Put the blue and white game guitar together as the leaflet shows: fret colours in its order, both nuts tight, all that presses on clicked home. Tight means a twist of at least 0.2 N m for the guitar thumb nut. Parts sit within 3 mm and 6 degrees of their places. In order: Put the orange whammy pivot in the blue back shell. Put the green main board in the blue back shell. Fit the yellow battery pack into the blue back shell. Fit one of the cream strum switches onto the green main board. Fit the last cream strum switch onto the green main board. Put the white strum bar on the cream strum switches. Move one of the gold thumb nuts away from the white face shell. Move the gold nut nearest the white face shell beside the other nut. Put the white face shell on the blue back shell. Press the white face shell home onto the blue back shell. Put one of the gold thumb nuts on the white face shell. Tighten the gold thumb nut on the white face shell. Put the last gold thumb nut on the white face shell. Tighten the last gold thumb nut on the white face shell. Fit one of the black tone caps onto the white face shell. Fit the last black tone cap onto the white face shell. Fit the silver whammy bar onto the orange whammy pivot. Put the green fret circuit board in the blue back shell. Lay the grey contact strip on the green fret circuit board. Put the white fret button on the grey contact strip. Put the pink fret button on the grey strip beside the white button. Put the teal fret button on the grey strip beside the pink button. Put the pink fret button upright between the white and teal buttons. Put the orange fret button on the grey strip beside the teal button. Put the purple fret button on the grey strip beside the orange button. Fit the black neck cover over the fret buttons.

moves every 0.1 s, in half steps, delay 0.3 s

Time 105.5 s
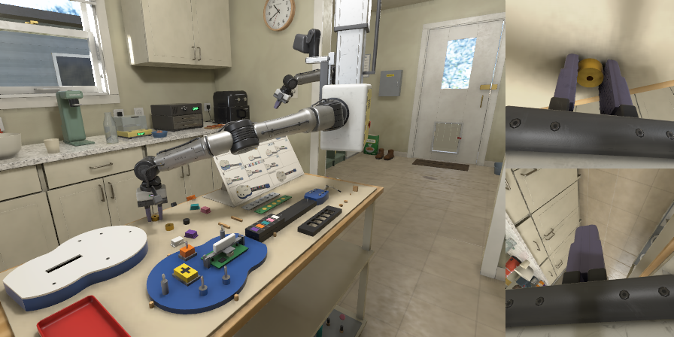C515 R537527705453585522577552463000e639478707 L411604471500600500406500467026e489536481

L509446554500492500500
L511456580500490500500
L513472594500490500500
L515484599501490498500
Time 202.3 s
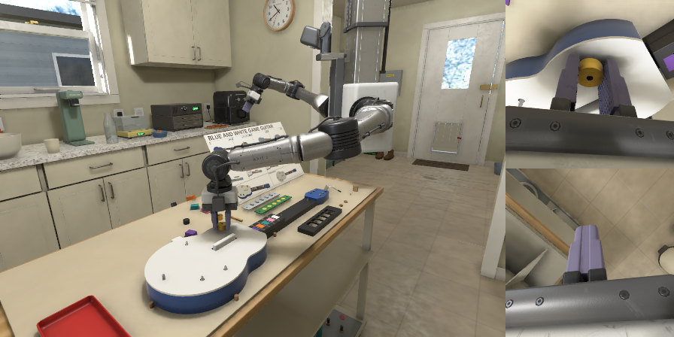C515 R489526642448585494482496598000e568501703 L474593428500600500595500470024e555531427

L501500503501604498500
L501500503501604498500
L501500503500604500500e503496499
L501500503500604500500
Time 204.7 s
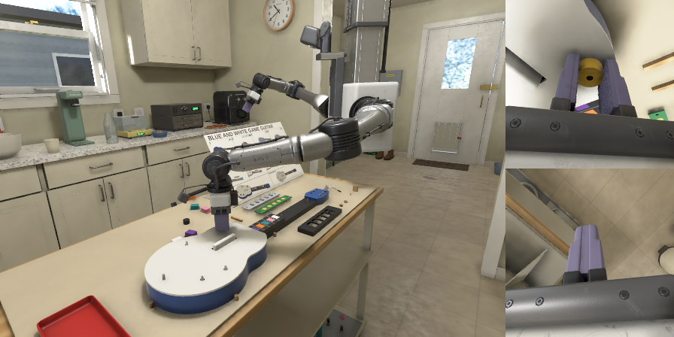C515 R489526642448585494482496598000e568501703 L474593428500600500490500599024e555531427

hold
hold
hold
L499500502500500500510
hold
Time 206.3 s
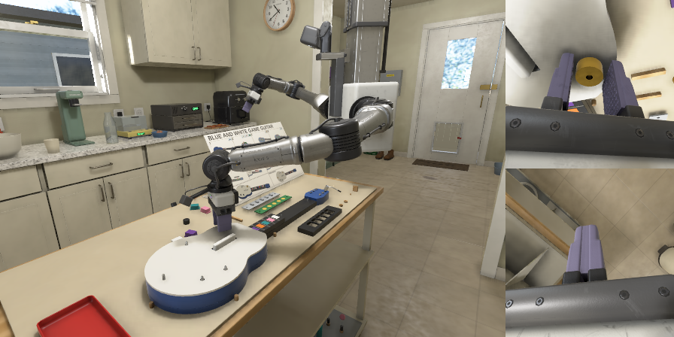C515 R489526642448585494482496598000e568501703 L475593429500600500437500578034e555532427

L500500500500396500500
L500500500500396500500
L500502500500398500500e497498501
L500500500500396500500
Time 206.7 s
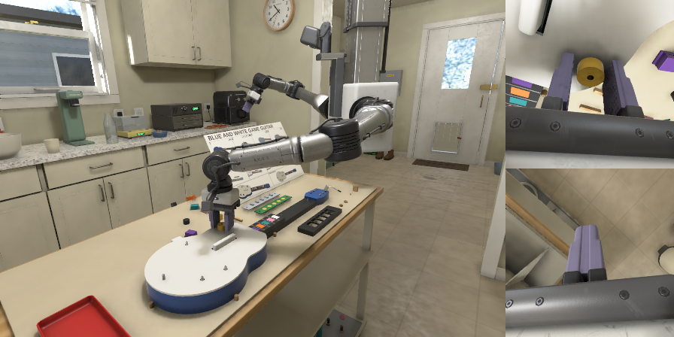C515 R489526642448585494482496598000e568501703 L475593429500600500401500510034e555531427

L500498500500396500500
L500500500500398500500
L500500500500398500500e497496501
L500500500500396500500
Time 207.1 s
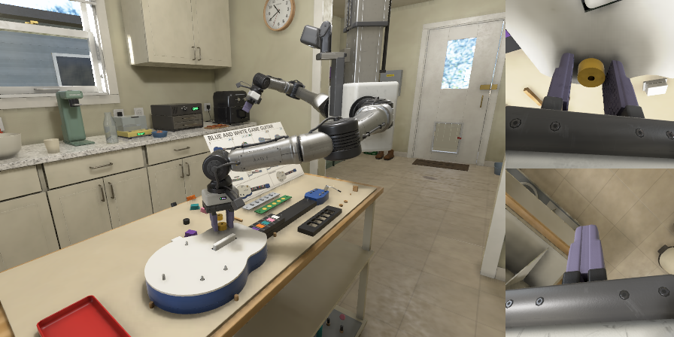C515 R489526642448585494482496598000e568501703 L475593429500600500423500437034e555531427

L500500500500396500500
L500500500502396501500
L500500500500396500500e497496501
L500500500500398500500
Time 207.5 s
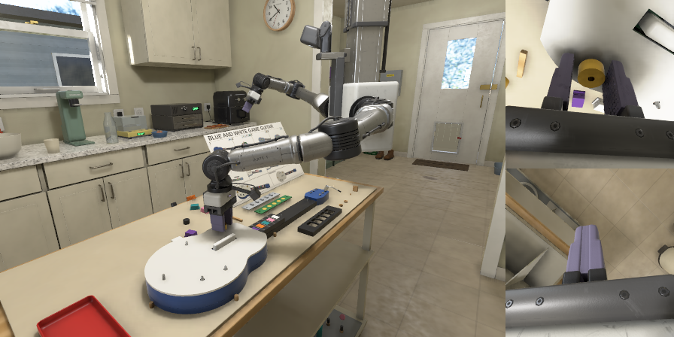C515 R489526642448585494482496598000e568501703 L474593429500600500480500402034e555531428

L500500500500398500500
L500500500500396500500
L500500500500396500500e500496500
L500500500500396500500
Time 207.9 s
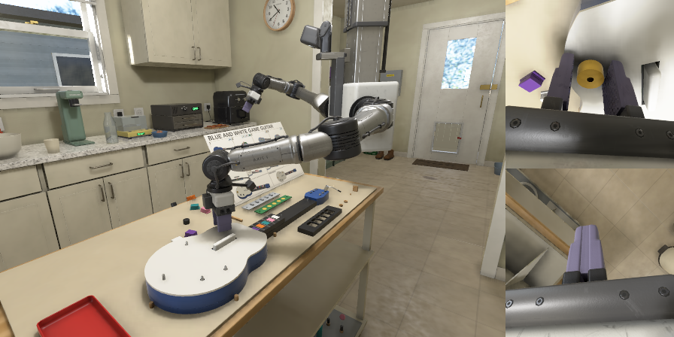C515 R489526642448585494482496598000e568501703 L474593429500600500555500416034e555531427

L500500500500398500500
L500500500500398500500e497496501
L500500500500396500500
L500498500499396502500
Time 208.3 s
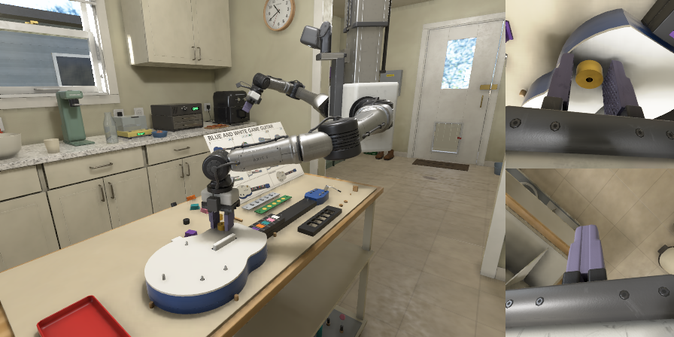C515 R489526642448585494482496598000e568501703 L475593429500600500598500480034e555531428

L502502501500396500500
L500500500500414500500
L498500499500454500500e497496501
hold
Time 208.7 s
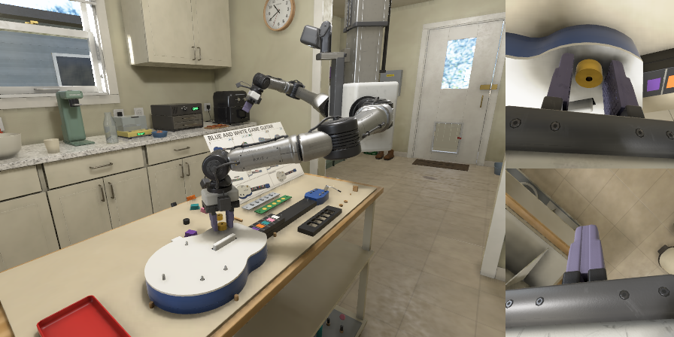C515 R489526642448585494482496598000e568501703 L475593429500600500583500555034e555531427

hold
L502500501500500500500
hold
hold
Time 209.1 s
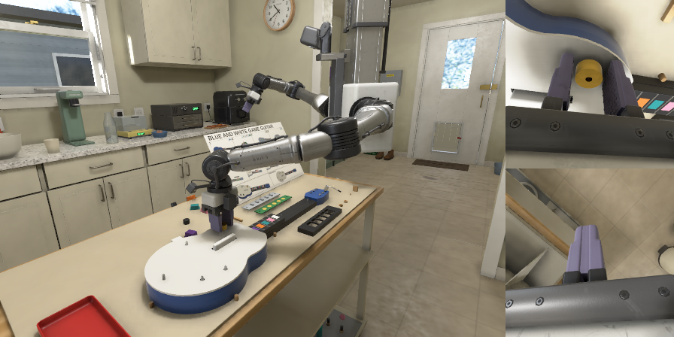C515 R489526642448585494482496598000e568501703 L474593429500600500563500578034e554531428

L500500500500500500466
hold
hold
hold
hold
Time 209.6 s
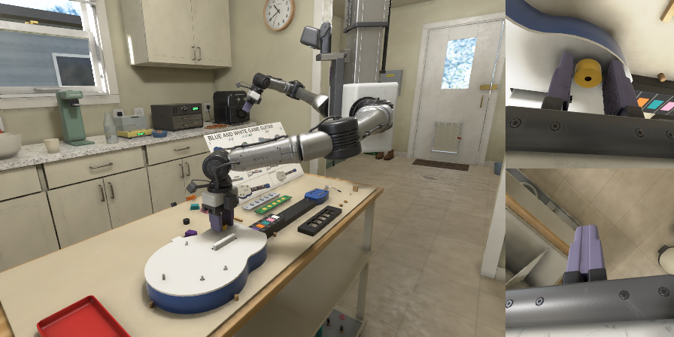C515 R489526642448585494482496598000e568501703 L475593429500600500563500578034e555531427

hold
L502500501500516500500
L502500501500556500500
L502500501500590500500
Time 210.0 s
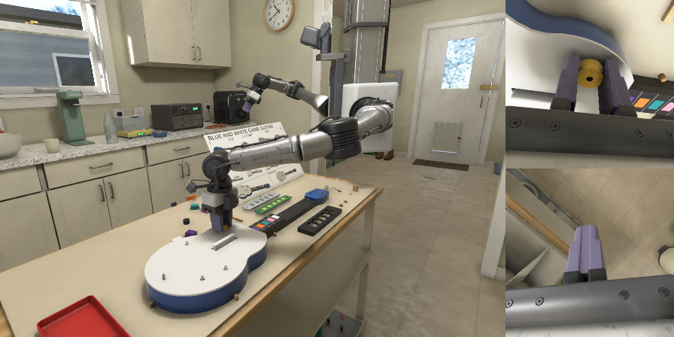C515 R489526642448585494482496598000e568501703 L474593429500600500563500578024e555531427

L502500501500604500500e500494500
L500500500500604500500
L500500500500604500500
L500500500500604500500
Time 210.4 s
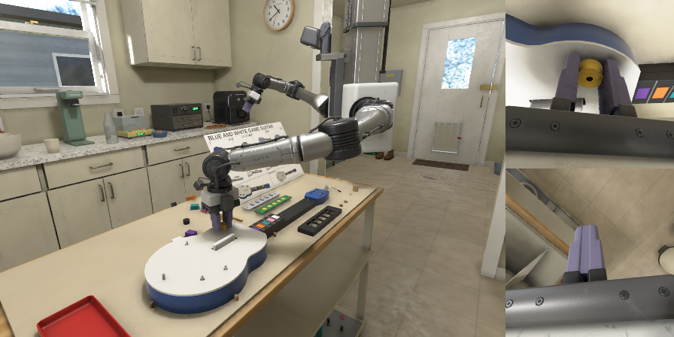C515 R489526642448585494482496598000e568501703 L474593429500600500595500531024e555531427

L500500500500604500500
L500500500500604500500e500496500
L500500500500604500500
L500500500500604500500
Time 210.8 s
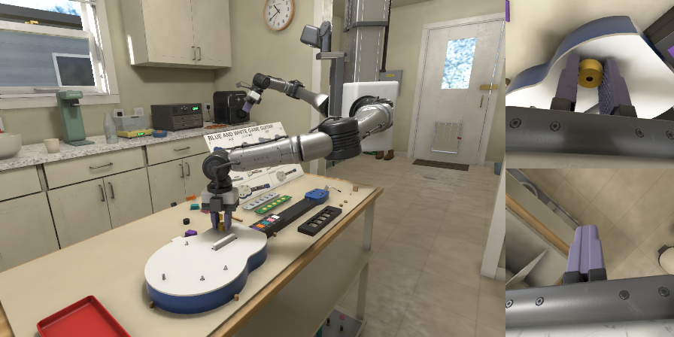C515 R489526642448585494482496598000e568500703 L475593429500600500593500464024e555531427

L500500500500602500500
L500500500500602500500
L499500502500604500500e495496502
L499500502500604500500
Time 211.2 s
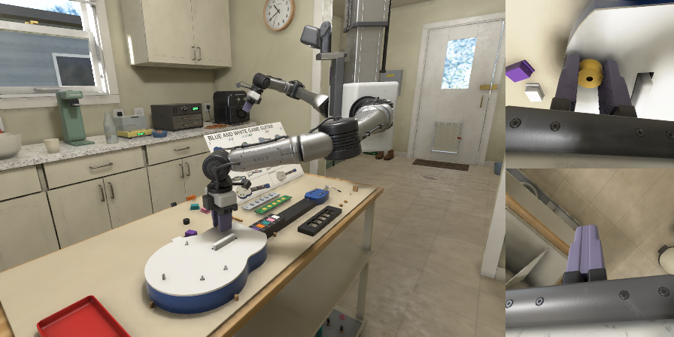C515 R489526642448585494482496598000e568501703 L475593429500600500531500405024e555532427

L499500502500604500500
L499500502500604500500
L499500502499604502500e498494499
L499500502499602502500
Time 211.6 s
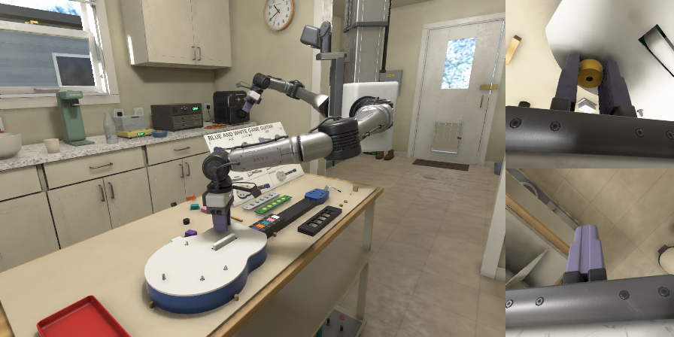C515 R489526642448585494482496598000e568501703 L475593428500600500463500407024e555532428

L499500502500604500500
L499500502500604500500
L501500503500604500500
L501500503500604500500e503498499
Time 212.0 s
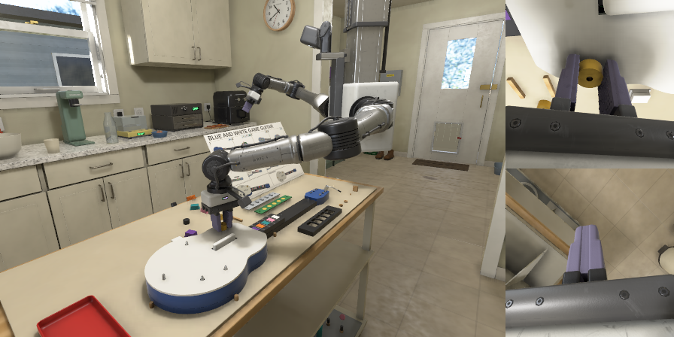C515 R489526642448585494482496598000e568501703 L475593428500600500408500460024e555531428

L501500503500604500500
L501500503500604500500
L501500503500604500500
L501500503500592500500e498496499
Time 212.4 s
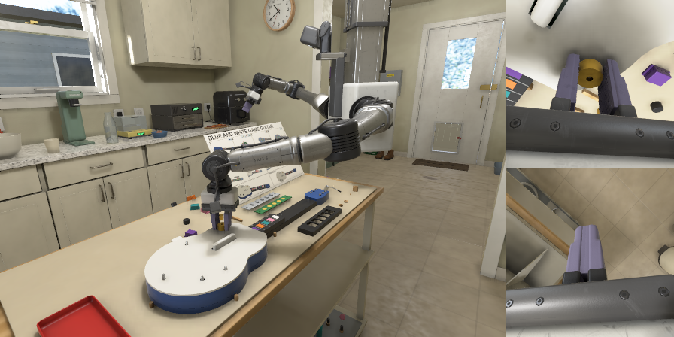C515 R489526642448585494482496598000e568500703 L474593428500600500411500546024e555532428

L501500503500566500500
L501500503500544500500
L501500503500536500500
L501500503500534500500
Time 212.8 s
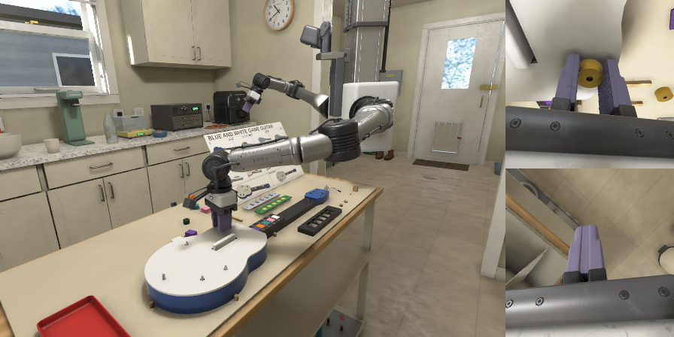C515 R489527642448585494482496598000e568501703 L474593428500600500457500590024e555532428

L502500501500534500500
L502500501500528500500
L502500501500516500500
hold
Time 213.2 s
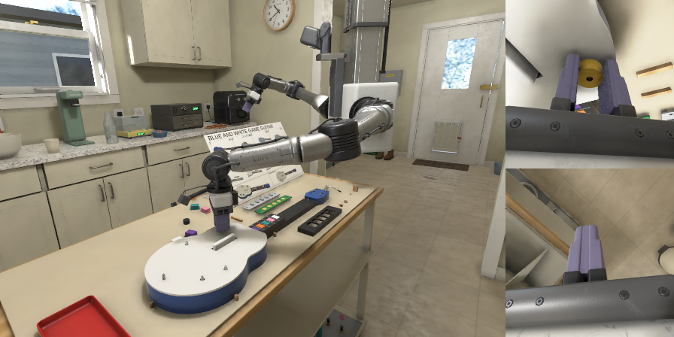C515 R489526642448585494482496598000e568501703 L474593428500600500480500598024e555532428

hold
L502500501500498500510
hold
hold
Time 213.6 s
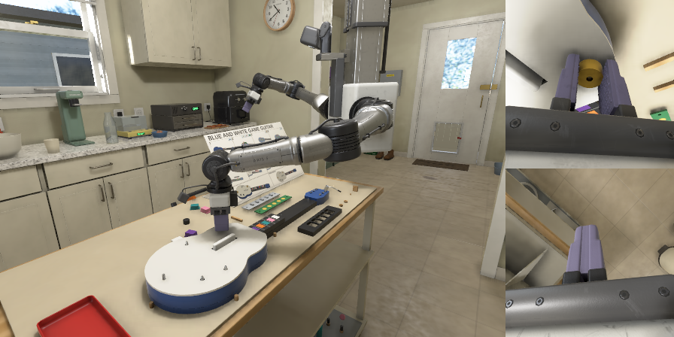C515 R489526642448585494482496598000e568501703 L474593428500600500490500600024e555532427

hold
hold
hold
L500500500500496500500
L500500500500464500500
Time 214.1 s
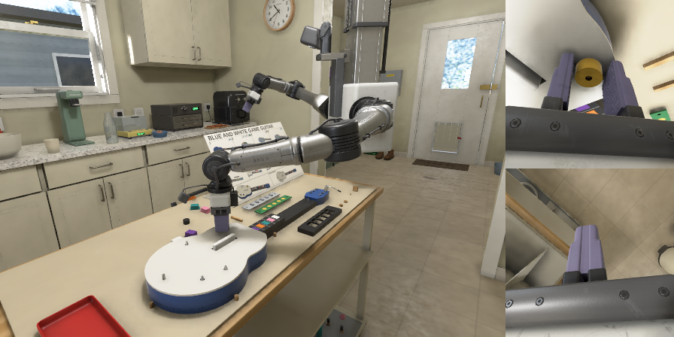C515 R489526642448585494482496598000e568501703 L475593429500600500490500599034e555532427

L500500500500424500500e497494501
L500500500500402500500
L500498500500398500500
L500500500500396500500
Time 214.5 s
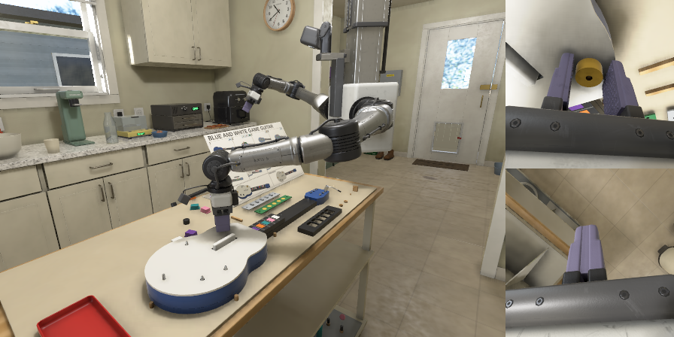C515 R489526642448585494482496598000e568501703 L475593429500600500454500589034e555532427

L500500500500396500500e497496501
L500500500500396500500
L500500500500396500500
L500502500500398500500
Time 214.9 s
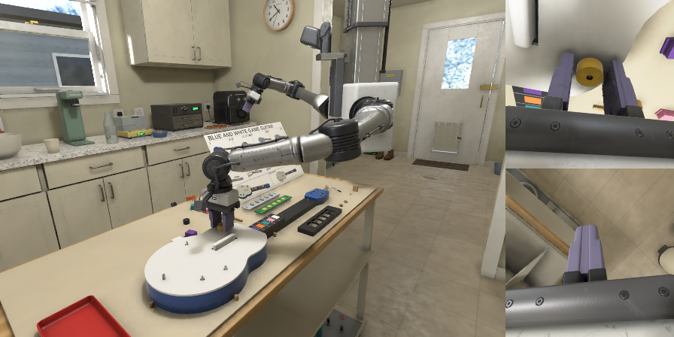C515 R489526642448585494482496598000e568501703 L475593429500600500408500539034e555532428

L500500500500398500500e497496501
L500500500500396500500
L500498500500396500500
L500500500500396500500
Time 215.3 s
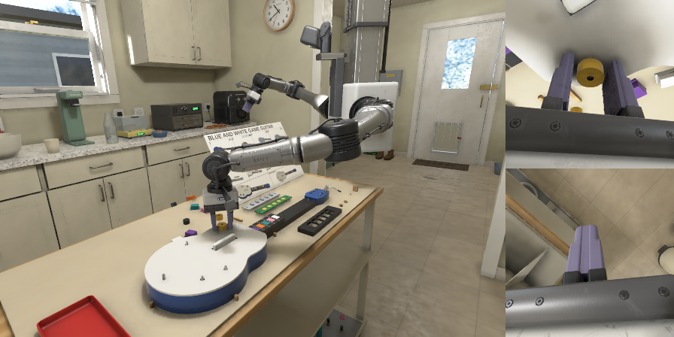C515 R489526642448585494482496598000e568501703 L475593429500600500407500463034e555532428

L500500500500396500500e500498500
L500500500500398500500
L500500500500396500500
L500500500500396500500e497496501
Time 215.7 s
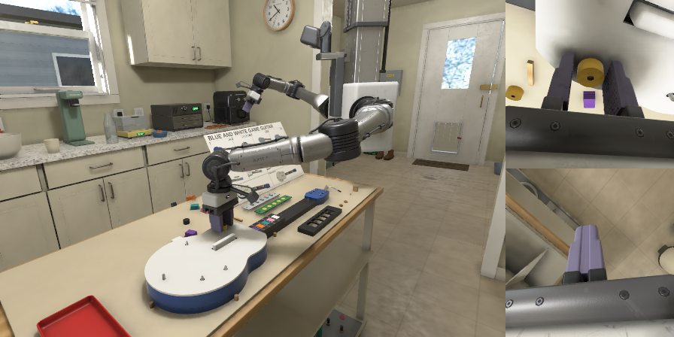C515 R489526642448585494482496598000e568501703 L475593429500600500461500408034e555532428

L500500500500396500500
L500498500500398500500
L500500500500396500500
L500500500500396500500e497496501
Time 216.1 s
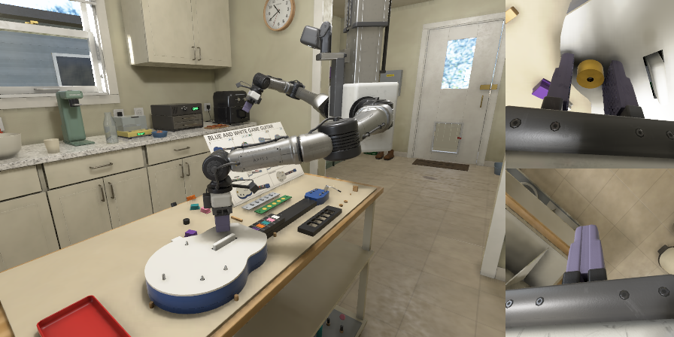C515 R489526642448585494482496598000e568501703 L474593429500600500538500407034e554531428

L500502500500396500500
L500500500500398500500
L502500501500398500500
L500500500500396500500e500496500
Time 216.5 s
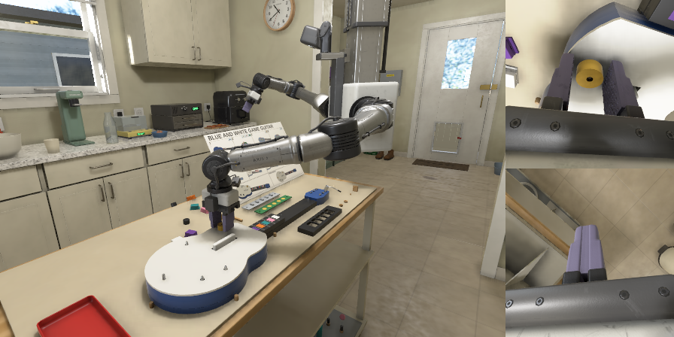C515 R489526642448585494482496598000e568501703 L474593429501600500596499471034e554531428

L500500500500396500500
L500498500499396502500
L500500500500400500500
L500500500500432500500e497496501
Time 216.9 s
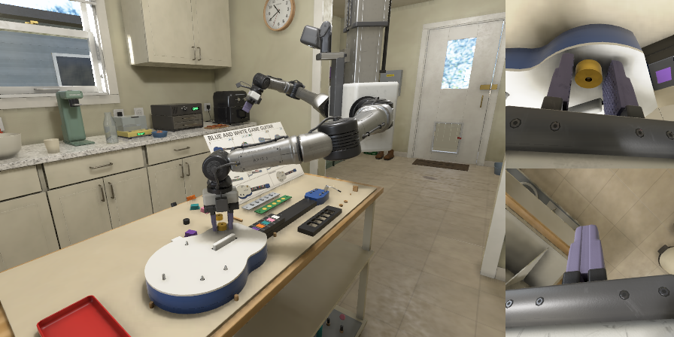C515 R489526642448585494482496598000e568501703 L474593429500600500588500547034e554531428

L500500500500472500500
hold
hold
L500502500500502500466
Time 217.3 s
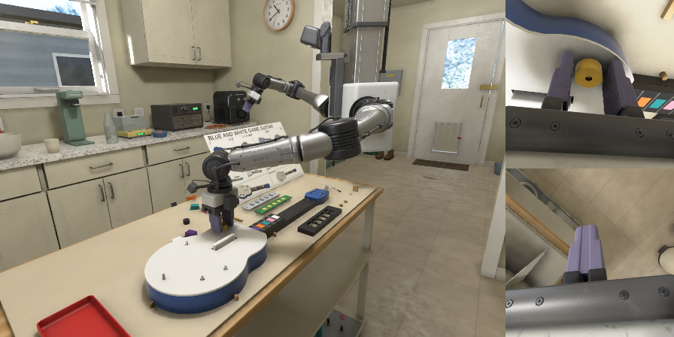C515 R489526642448585494482496598000e568501703 L474593429500600500562500578034e555531428

hold
L500500500
hold
hold
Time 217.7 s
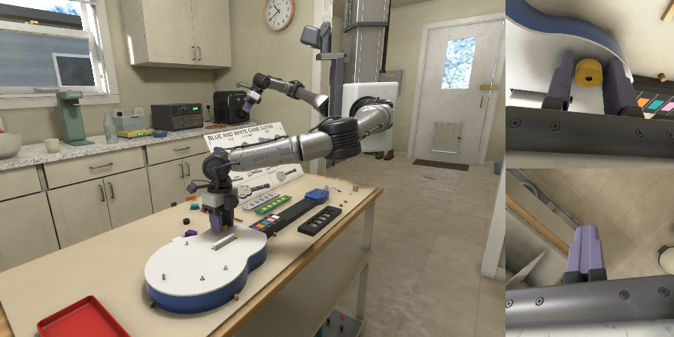C515 R489526642448585494482496598000e568501703 L474593429500600500563500578034e555531428

hold
L502500501500502500500
L502500501500536500500
L502500501500578500500
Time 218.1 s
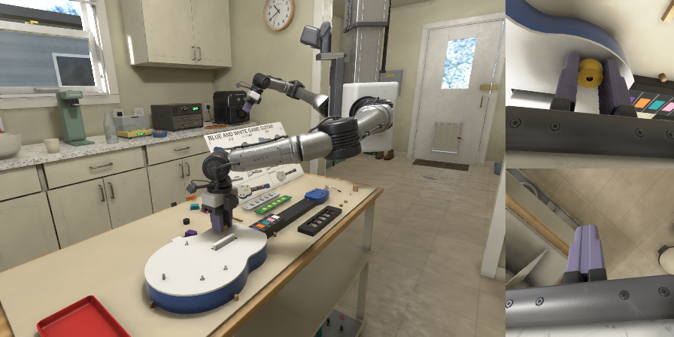C515 R489526642448585494482496598000e568501703 L474593429500600500563500578024e555531428

L502500501500598500500
L500500500500604500500e497496501
L500500500500604500500
L500500500500604500500
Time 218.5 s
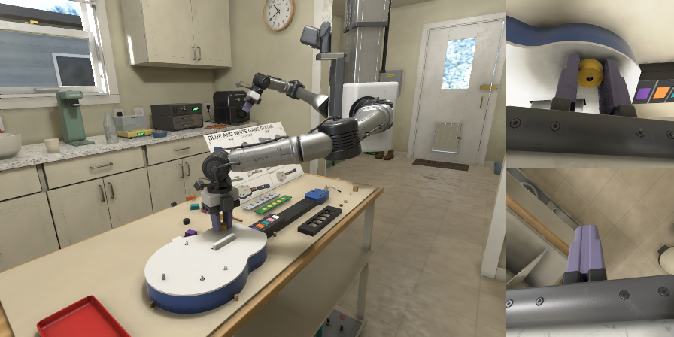C515 R489526642448585494482496598000e568501703 L474593429500600500592500540024e555532427

L500500500500604500500
L500500500500604500500e497498501
L500500500500604500500
L500500500500604500500
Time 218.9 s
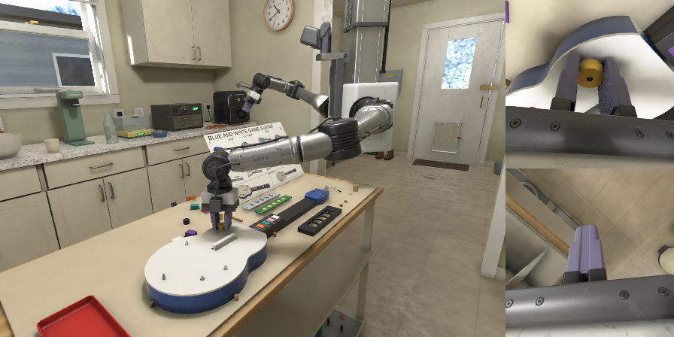C515 R489526642448585494482496598000e568501703 L475593429500600500589500454024e555532427

L500500500500604500500
L500500500500604500500e497496501
L500500500500602500500
L499500502500604500500
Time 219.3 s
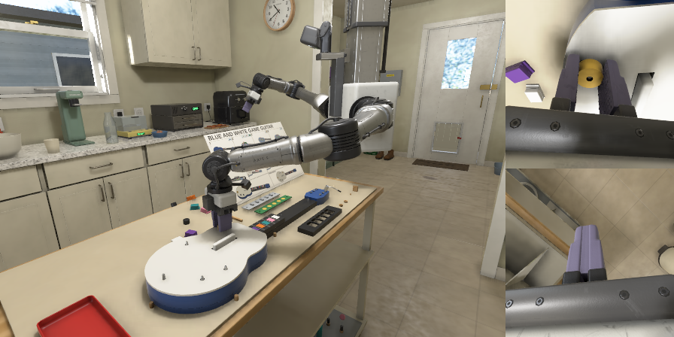C515 R489526642448585494482496598000e568501703 L475593429500600500530500405024e555532428

L499500502500604500500
L499500502500604500500e497498501
L499500502500604500500
L499500502500604500500
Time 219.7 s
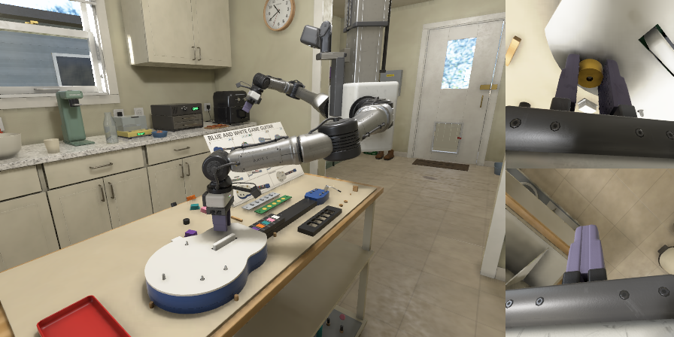C515 R489526642448585494482496598000e568501703 L475593428500600500454500411024e555532428

L499500502500604500500
L499500502500604500500e500496500
L499500502500604500500
L501500503500604500500
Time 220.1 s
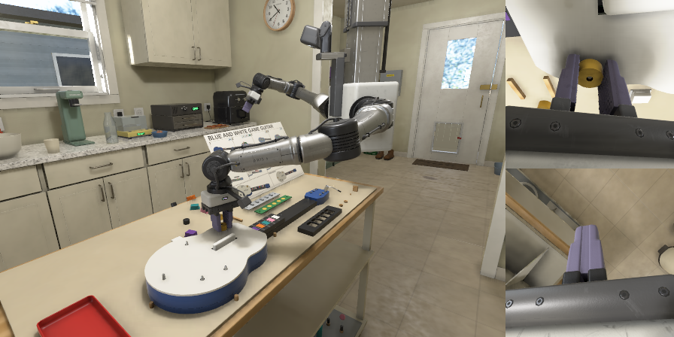C515 R489526642448585494482496598000e568501703 L475593428500600500408500461024e555532428

L501500503500602500500
L501500503500604500500e503496499
L501500503500604500500
L501500503500604500500
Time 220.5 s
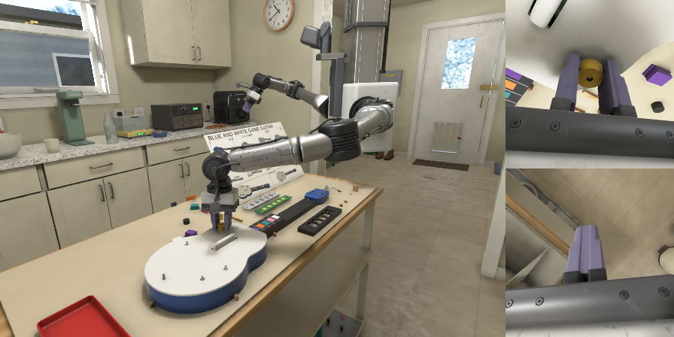C515 R489526642448585494482496598000e568501703 L474593428500600500411500546024e555532428

L501500503500604500500
L501500503500600500500e498496499
L502500501500568500500
L502500501500528500500
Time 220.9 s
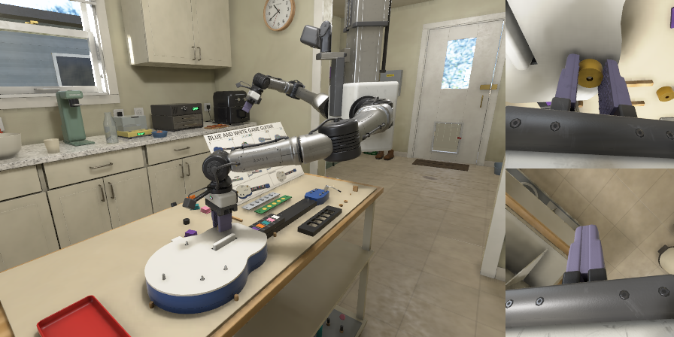C515 R489526642448585494482496598000e568501703 L474593428500600500461500592024e555532428

hold
hold
L502500501500498500510
hold
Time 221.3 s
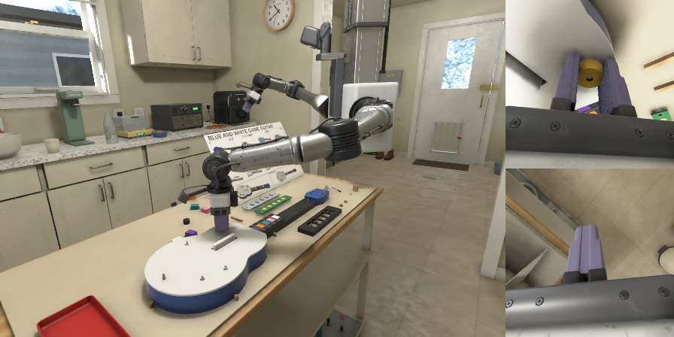C515 R489526642448585494482496598000e568501703 L474593428500600500491500600024e555532427

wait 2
L500500500
hold
L498500499500496500500
L500500500500464500500
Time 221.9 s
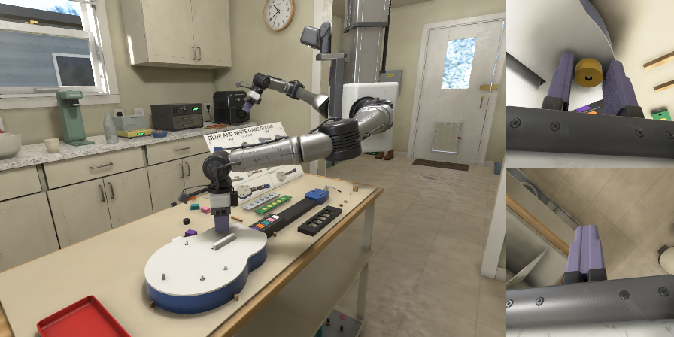C515 R489526642448585494482496598000e568501703 L475593429500600500491500600034e555532427

L502500501500424500500
L500500500500402500500
L500500500502396501500e500496500
L500500500502396501500
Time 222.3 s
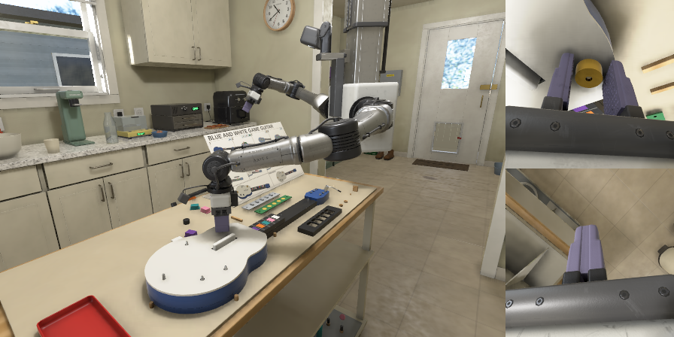C515 R489526642448585494482496598000e568501703 L474593429500600500472500596034e555532427

L501500498500396500500
L500502500501398498500
L500500500500398500500e500496500
L500500500500396500500
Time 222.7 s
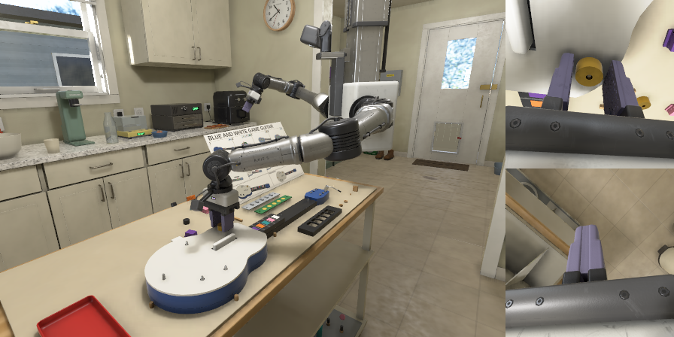C515 R489526642448585494482496598000e568500703 L475593429500600500408500539034e555532427

L500498500500396500500
L500500500500396500500
L500500500500396500500e497496501
L500500500500396500500
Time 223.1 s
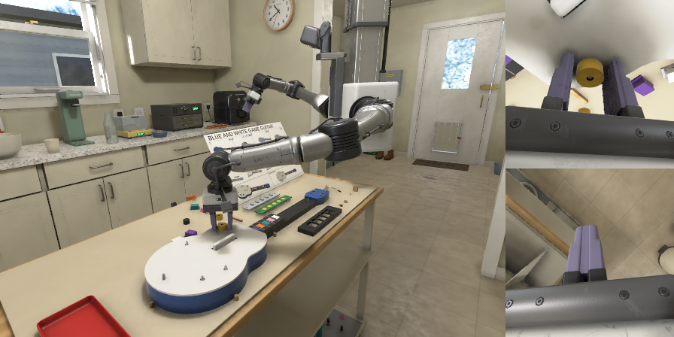C515 R489526642448585494482496598000e568501703 L475593429500600500404500473034e555532427

L500498500500396500500
L500500500500398500500
L500500500502398501500e503496499
L500500500502396501500
